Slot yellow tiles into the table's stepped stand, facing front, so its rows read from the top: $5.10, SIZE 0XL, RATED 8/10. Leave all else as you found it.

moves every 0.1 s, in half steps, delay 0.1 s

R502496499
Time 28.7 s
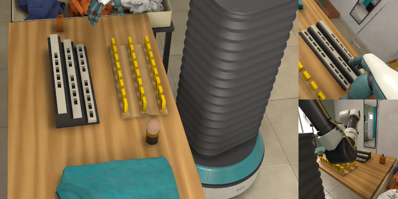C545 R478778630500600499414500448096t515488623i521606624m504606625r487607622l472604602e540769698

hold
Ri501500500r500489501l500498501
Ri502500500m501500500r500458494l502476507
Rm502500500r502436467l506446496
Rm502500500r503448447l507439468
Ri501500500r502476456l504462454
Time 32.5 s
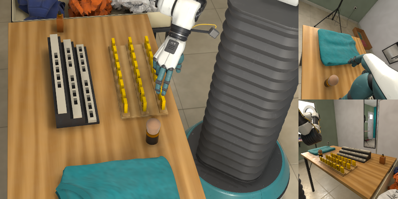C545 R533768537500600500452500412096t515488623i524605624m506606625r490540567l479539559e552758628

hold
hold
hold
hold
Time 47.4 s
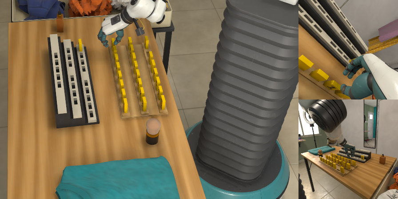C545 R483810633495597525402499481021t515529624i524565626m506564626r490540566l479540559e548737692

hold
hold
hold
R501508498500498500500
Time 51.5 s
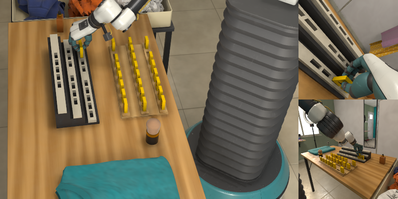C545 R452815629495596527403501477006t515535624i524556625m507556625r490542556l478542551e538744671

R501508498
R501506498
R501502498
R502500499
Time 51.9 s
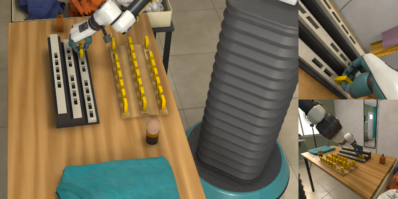C545 R452817629495596527403501476006t515535624i524556625m507556625r490542556l478542551e539745669

hold
hold
Rm499494498r500501500
Rt501506498i499497499m500497499
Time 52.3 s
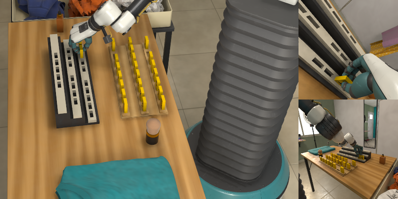C545 R452818629495596527403501476006t515535624i524556625m507556625r490542556l478542551e539746669

R501498498t500499500i500501500m500500499r500499500
Rt500498500i500502500m500502500r500499500
Rt500496500i500504500m500505500
R502496499t500496500i500504500
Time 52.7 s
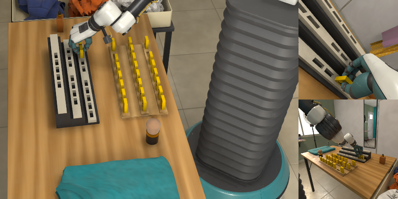C545 R452818629495596527403501476009t515533624i524558625m507557625r490542556l478542551e539746669

R502494499t500498500i500504500m500505500r500500501l500500501
R502488499r500500503l501499504
R502478499t500499500i500503500m500504500r500499503l500499503
R502464499r500499507l501498505
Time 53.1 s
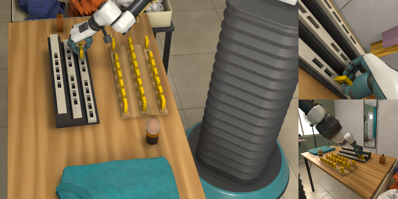C545 R452817629495596527403501477017t515530624i524562625m507563626r490542557l478541552e539745669

R503458495500496500500r500499505l500500503
R515466480502478499500l500500503
R531480459502458499500r500500502l500500502
R553490433504428499500r500500502
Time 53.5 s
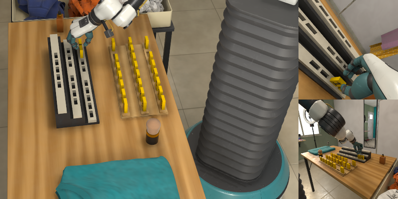C545 R453810627493596527404501470021t515529624i524564625m507565626r490540563l478540557e537741675

R567494415505404497500r500500502
R568496418505400495500l501500501
R561494431502408493500
R555496442502416491500
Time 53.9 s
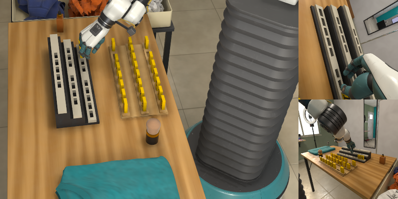C545 R464809612480595522438505421021t515529624i524564625m507565626r490540566l478540559e538739680

R552496453502418491500l500499501
R550494462502420491500
R551494472501422489500
R549496483503422489500
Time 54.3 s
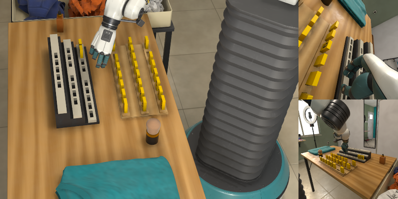C545 R474809603475596512486508401021t515529624i524564625m507565626r490540566l478539560e534734681

R549496489503420489500
R553494499501412487500
R556492508500406485500
R559494520500398485500
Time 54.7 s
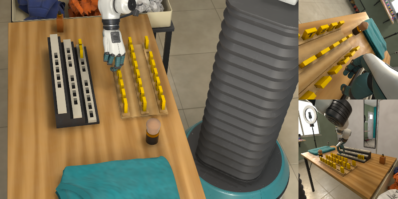C545 R486809600479598499550509414021t515529624i524564625m507565626r490540566l478539560e529731677

R566494531501390487500
R566498541501388489500
R563504544499394490500
R551508538500412492500
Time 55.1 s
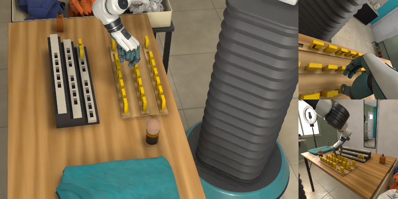C545 R499809606493599488596504473021t515529624i524564625m507565626r490540566l478539560e529735670

R532510527501446496500
R516508514502472499500
hold
hold
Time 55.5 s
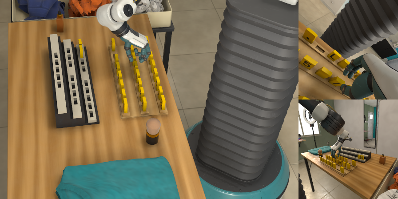C545 R507811612502599486599501517021t515529624i524564625m507565626r490540566l478539560e533741667

hold
hold
R502508499
R502518499501502498500t500505500i500495500m500494500
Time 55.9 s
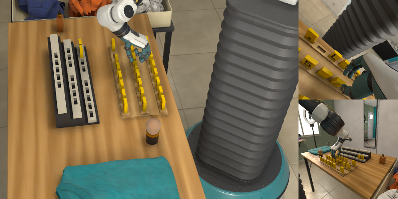C545 R507811612502599486598501518021t515529624i524564625m507565626r490540566l478539560e533742666

R501526498
R501526498i500494500m500494500
R502520499t500504500i500494500m500494500
R502512499t500504500i500494500m500494500
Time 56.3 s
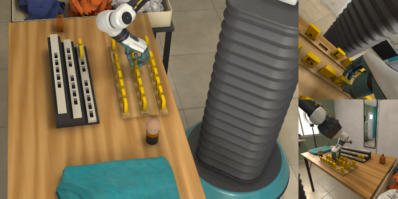C545 R507816611503599486599499517011t515533624i524560626m507560626r490540566l478539560e535745662

Rt500499500m500494499
R502500499t500505498i499498499m499498498l501500499
Rt501511496i499497498m499497497r500500498l501501498
Rt502517495i499496498m499496498r500500497l501500497
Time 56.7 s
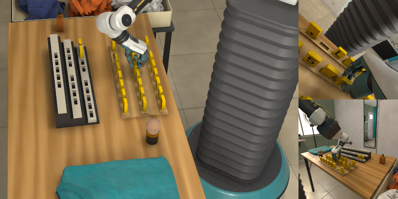C545 R507818612503599487599499517008t515533625i524556626m506556626r490540566l479539559e536746661

R502496499t502514496m500495498l501500497
R502488499i498494497m500494497r500500497l501500497
R502476499t501511496i498493497r500500497
R499450496500504500500l500500498
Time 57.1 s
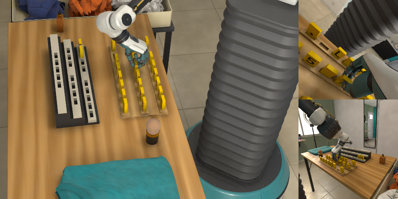C545 R507817612503599487599499517006t515535624i524557625m507557625r490540562l479539556e536746662

R493426489500512500500t501512496r500500497l500500498
R481414468502534501500
R469418446504560501500r500501497l500501498
R454442427504586501500
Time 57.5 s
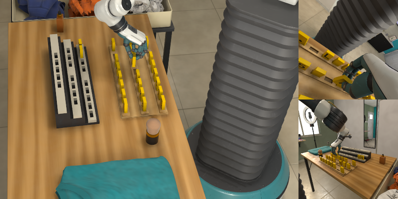C545 R505805609501599487600500506006t515535624i524557625m507556625r490540559l479539554e529738668

R445470421504604501500
R440492427505610503500r500501498l500501499
R438500437505612505500
R439504456502610506500
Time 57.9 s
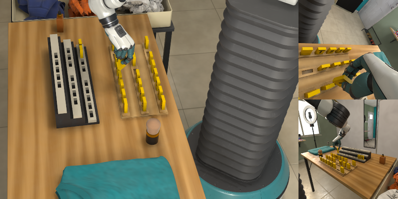C545 R492797592492600496574503433006t515535624i524557625m507556625r490541557l478541552e525733668

R442504474500606508500r499502499l500501499
R445504496500598508500
R447504510500594508500
R448504524498590509500
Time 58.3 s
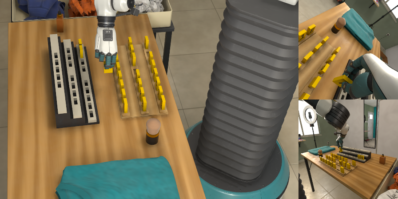C545 R480798589489599505510506401006t515535624i524557625m507556625r490543556l478542551e528734671

R448506538498590509500
R448506548498588509500
R448504561498588507500
R447504574498590507500
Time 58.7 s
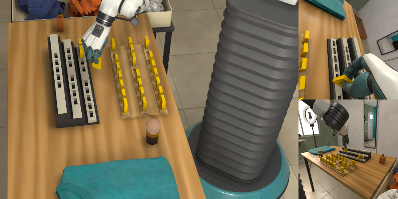C545 R468800597490599511448504414006t515535624i524557625m507556625r490543556l478542551e532736675

R445508584498590507500
R446518588495588505500
R453530582497578503500
R470544559499554502500
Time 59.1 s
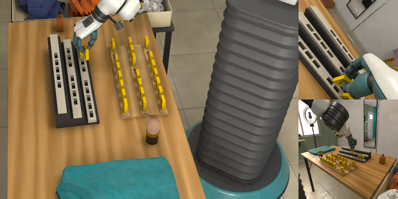C545 R457802614495599512408500461006t515535624i524557625m507556625r490543556l478542551e534736677

R485548531501528502500
R497538513502512501500
R501520502
R502506499
